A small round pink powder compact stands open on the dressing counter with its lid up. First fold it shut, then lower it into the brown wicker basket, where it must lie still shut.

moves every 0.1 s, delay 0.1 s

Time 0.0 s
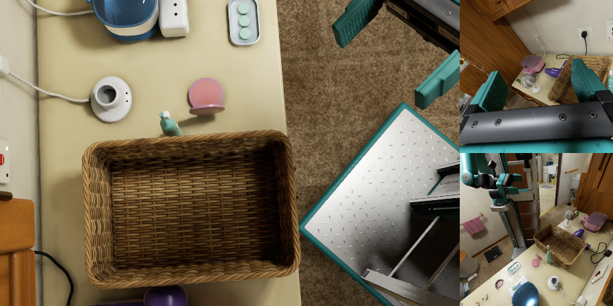C582 R534623289430512430436534569094e612568316

hold
R497505501501501499500
R491513503503501498500
R484525506505502496500
R477535509507504494500
R473541511509505492500
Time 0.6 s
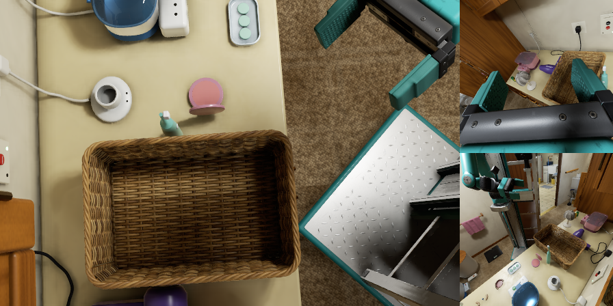C582 R528633291429520433440532574094e605570319

R472544512510505491500
R471544513510505492500
R470545513510506492500
R471545512510506492500
R472546512510506491500
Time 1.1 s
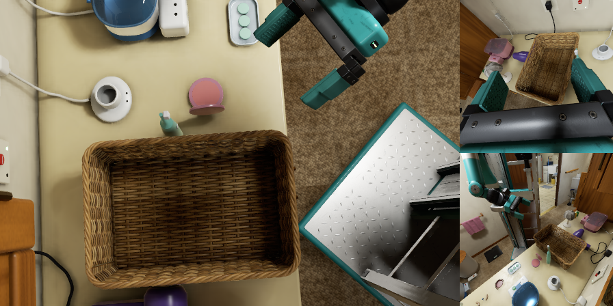C582 R511657297428543446452526584094e589578321

R473545513510505491500
R473545512510505492500
R474547512510506492500
R476547511510506492500
R477547511510506492500
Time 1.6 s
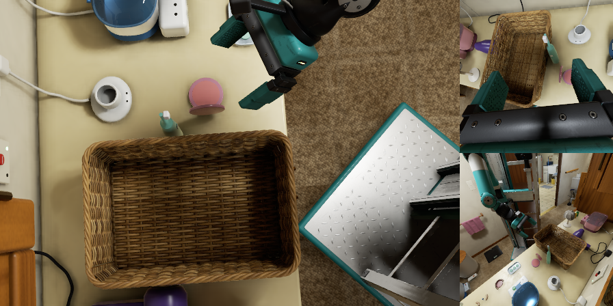C582 R497683303431562462464516592094e573589320

R477549511510506491500
R479549510510505491500
R482550509510505492500
R485549508509505493500
R488547507508505493500
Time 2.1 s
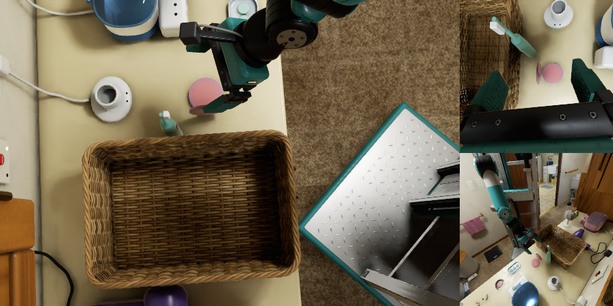C582 R486710308439577480474504596094e558606316

R492539505506503496500
R495528503
R498515502
R499506501500501500500
hold
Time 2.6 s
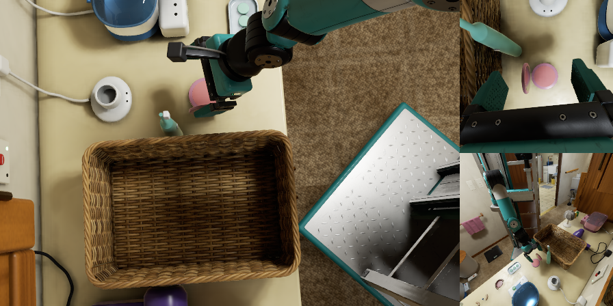C582 R484723310442580486477500597094e552616315

hold
R500501499500500500476
R498508495
R495516491
R496520495
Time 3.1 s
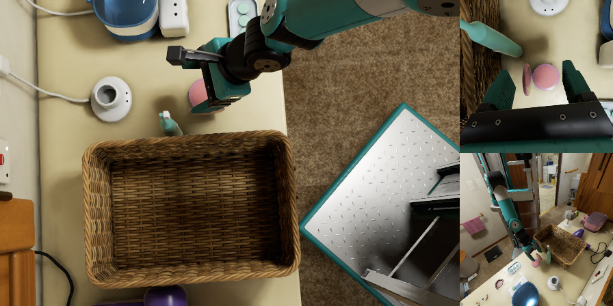C582 R482726308442580486477500597070e551619313

R499520502
R499515512
R498509519
R498507522
R499509522
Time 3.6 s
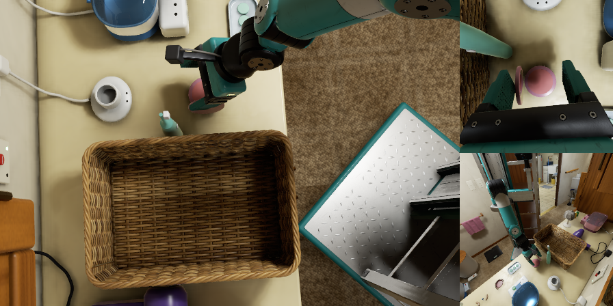C582 R481734314442580486477500597070e549626318

R498512521
R498515518
R499516514
R499516511
R499515507
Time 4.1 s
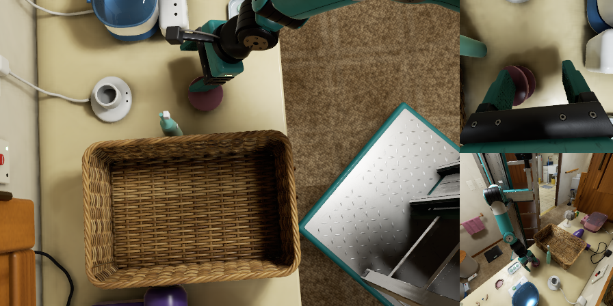C582 R480742323442580486477500597070e548635325

R500511503500500500524
R501501497
R502493491
R504494482
R506499476
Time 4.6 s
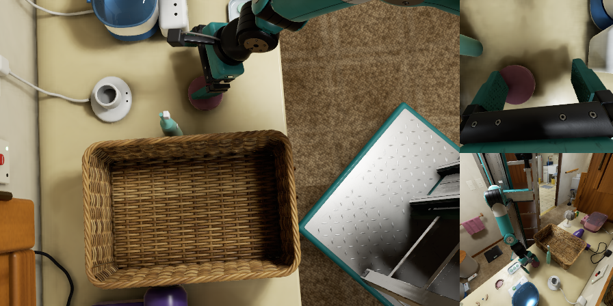C582 R481742320442580486477500597094e548635323

R506501477
R504500482
R502500489
hold
hold
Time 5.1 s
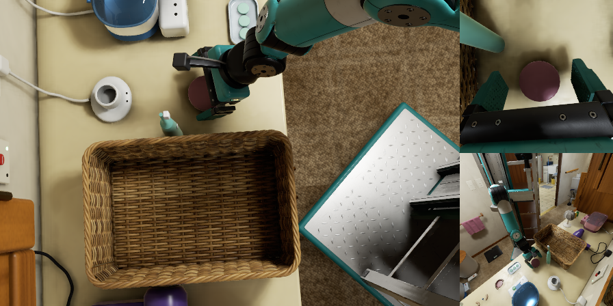C582 R483743312442580486477500597094e547633317

hold
R500507500
R500513500
R500514500
R500511500
R500507500
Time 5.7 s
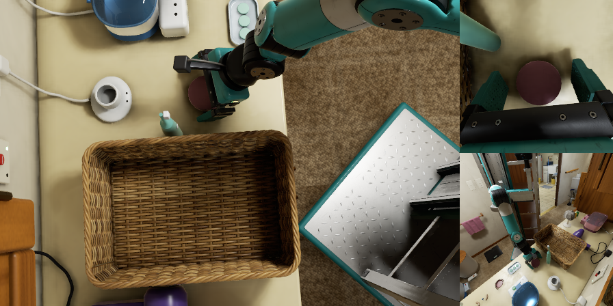C582 R483747312442580486477500597094e546638318

hold
hold
R500500500500500500460
R500500500500500500460
R500500500500500500460
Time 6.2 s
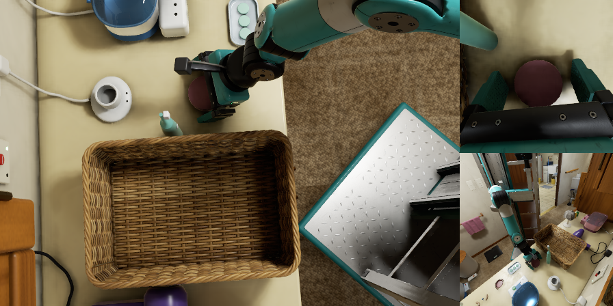C582 R483749312442580486477500597073e546638318

R500500500500500500460
R500500500500500500490
R500500500500500500490
R500500500500500500490
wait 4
R502491500
R504480500
R505466499
R507457499
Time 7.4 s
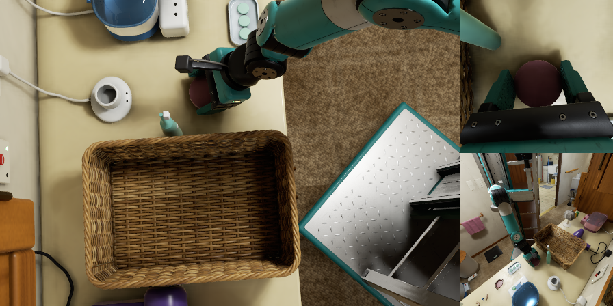C582 R485743312442580486477500597066e547630317

R509450496
R510451493
R512451486500498499500
R515456478500497499500
R518466467500495500500
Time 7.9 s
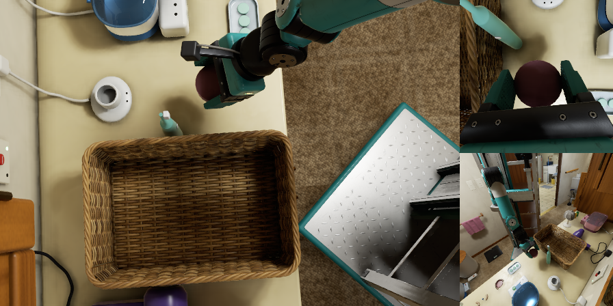C582 R490717308442580486475500597066e557606312

R518480459500493500500
R515491452500491500500
R510497449499490500500
R502500448499489500500
R493500448500489500500
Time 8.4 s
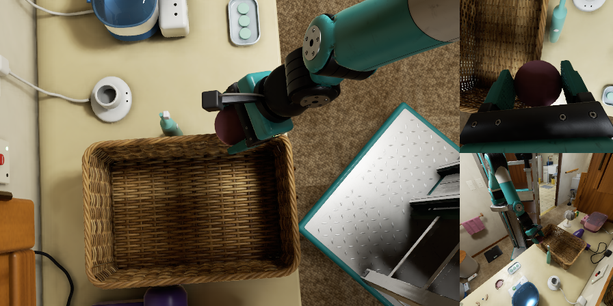C582 R498709283445580477461500592066e561600299

R483501450500489500500
R477504454500489500500
R473513458500490500500
R473523463500492500500
R476534474499494500500
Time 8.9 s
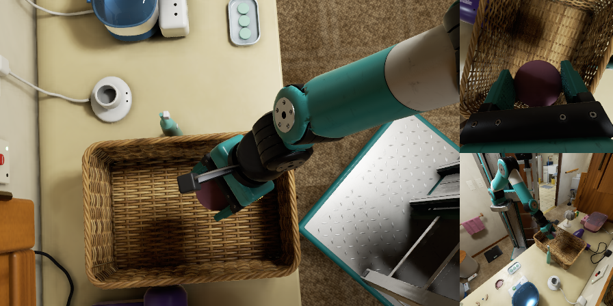C582 R488713258451581467444500583066e555612286

R480542485499496500500
R483548492
R486547496500499501500
R489539499
R493532500
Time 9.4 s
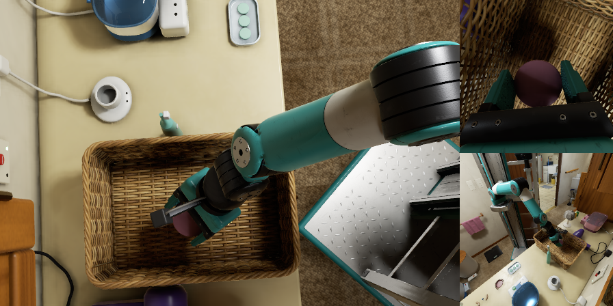C582 R478736251453581464439500579066e547636283

R496522500
R499516501
R500512501
R499509501
hold
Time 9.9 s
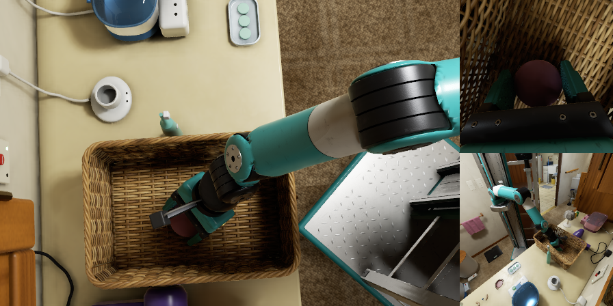C582 R477746250453580464439500579066e545645283

R501502501
hold
hold
R501501501500500499514
R501498501500500499528
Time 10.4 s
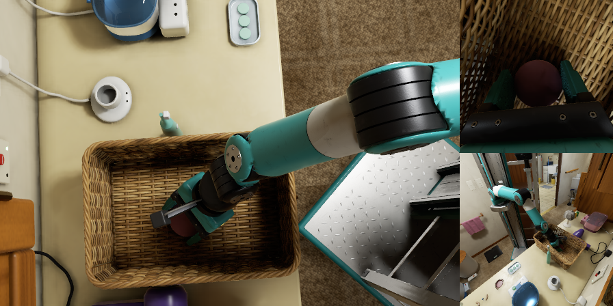C582 R476747250452580463439500579068e545645283

R500488500
R501477500
R505466503
R508457506
R510451508
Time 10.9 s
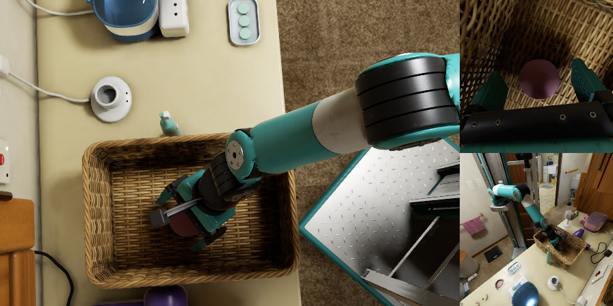C582 R478735252452580464439500579094e547631285

R512452509
R512455508
R511457508
R508468506
R505478505
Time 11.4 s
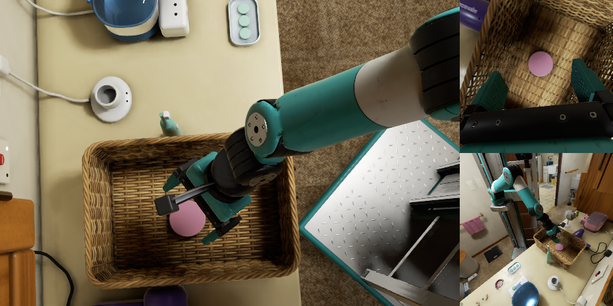C582 R484711256452580463439500579094e555610288

R502490502
hold
hold
R501500500
hold
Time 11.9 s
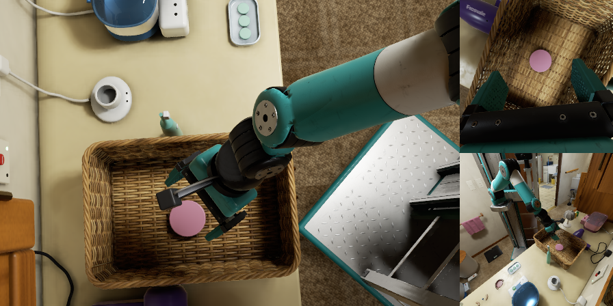C582 R485707257453580463439500579094e557608289

hold
hold
hold
hold
hold
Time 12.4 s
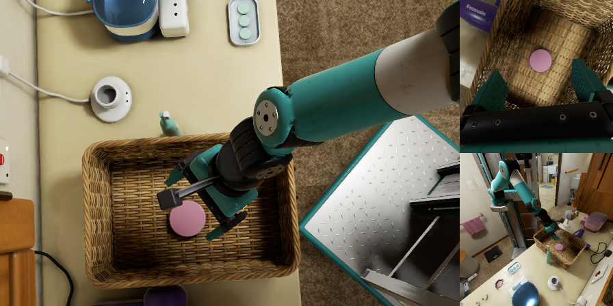C582 R485707257453580463439500579094e557607289

hold
hold
hold
hold
hold
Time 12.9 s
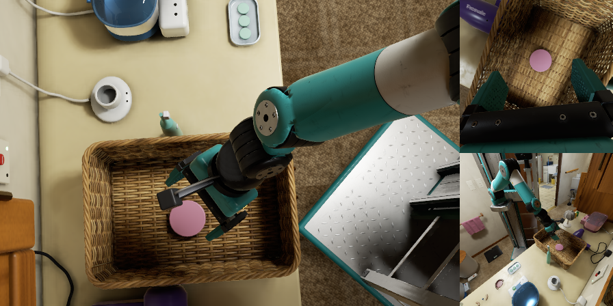C582 R485707257453580463439500579094e557607289

done
